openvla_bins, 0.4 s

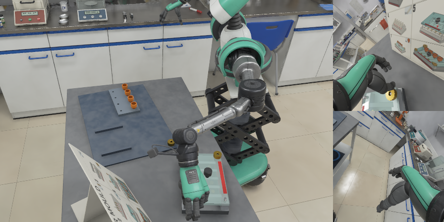R 30 -523 1715, -3 79 61, -100 -4 0, 96, tips 15 -12 123, 21 106 124, 4 106 125, -13 107 122, -28 104 102. L 64 296 877, 0 84 54, -25 -53 81, 38, tips 14 -21 124, 23 -74 126, 6 -74 125, -10 -40 66, -21 -39 60. Base. Camera 844, 3 -79 -61

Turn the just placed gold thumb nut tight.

128 128 128 128 128 128 255 128 128 128 128 128 128 128 128 128 128 128 128 128 128 128 132 112 147 128 128 128 106 128 128 128 128 128 128 128 128 128 128 128 128 128 128 128 128 128 128
